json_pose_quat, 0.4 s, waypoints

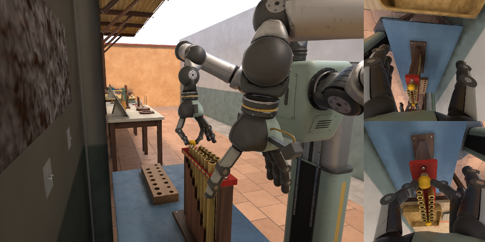R 433 -67 326, -1 14 -99, -100 0 1, 21, tips 0 -20 144, 23 78 145, 0 19 146, -23 78 145. L 476 353 355, -1 -17 -99, 100 -1 -1, 126, tips 0 76 145, 23 -74 147, 0 -74 147, -23 -74 147. Base. Camera 728 721 567, -30 -93 -20, -95 31 0
{"right": {"position": [0.433, -0.067, 0.326], "rotation": [0.047, -0.706, 0.705, 0.052], "gripper": 0.021, "thumb": [0.000, -0.020, 0.144], "index": [0.023, 0.078, 0.145], "middle": [0.000, 0.019, 0.146], "ring": [-0.023, 0.078, 0.145]}, "left": {"position": [0.476, 0.353, 0.355], "rotation": [0.055, 0.706, 0.703, -0.064], "gripper": 0.126, "thumb": [0.000, 0.076, 0.145], "index": [0.023, -0.074, 0.147], "middle": [0.000, -0.074, 0.147], "ring": [-0.023, -0.074, 0.147]}, "base": [0.000, 0.000, 0.000]}

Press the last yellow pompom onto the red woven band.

{"right": {"position": [0.432, -0.066, 0.329], "gripper": 0.006, "thumb": [0.000, -0.014, 0.142], "middle": [0.000, 0.009, 0.143]}, "left": {"position": [0.476, 0.353, 0.356]}}
